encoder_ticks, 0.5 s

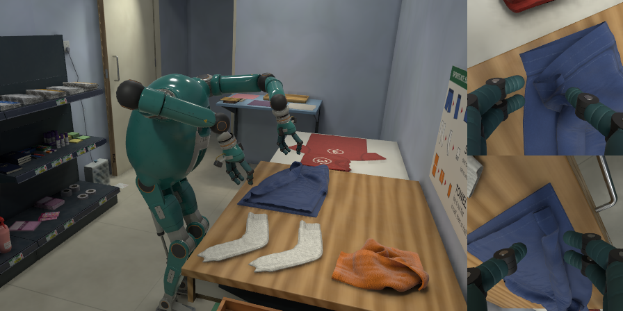R joints -58 112 61 115 101 -46 -119, 432 -371 945, 35 21 -91, -83 53 -19, 39, tips 0 -28 146, 12 27 147, -12 28 146. L joints 110 30 -84 82 -100 88 49, 551 8 952, 29 19 -94, 86 -47 18, 43, tips 0 31 146, 12 -30 146, -12 -30 147. Torso joints 456. Base. Camera 739 -1594 1476, -26 91 -33, 96 28 3
1382,3327,2747,3358,3198,1525,698,39,0,-28,146,12,27,147,-12,28,146,3304,2385,1087,2977,909,3047,2603,43,0,31,146,12,-30,146,-12,-30,147,456,0,0,2048

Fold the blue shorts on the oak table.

1508,3474,2624,3238,3323,1390,526,39,0,-29,146,12,27,147,-12,28,146,3284,2381,1137,2845,1022,3055,2613,44,0,31,145,12,-29,146,-12,-29,147,456,0,0,2048
